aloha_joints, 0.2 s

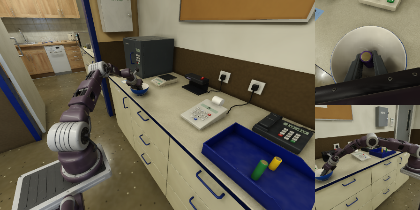R joints -59 69 -15 52 2 19 18, 600 525 43, 52 43 -74, 64 -77 0, 25. Camera 160 -386 509, 48 71 -53, 83 -56 0
[-1.038, 1.202, -0.259, 0.903, 0.039, 0.334, 0.310, 0.23]

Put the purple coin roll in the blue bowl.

[-1.038, 1.206, -0.260, 0.903, 0.040, 0.331, 0.311, 0.37]
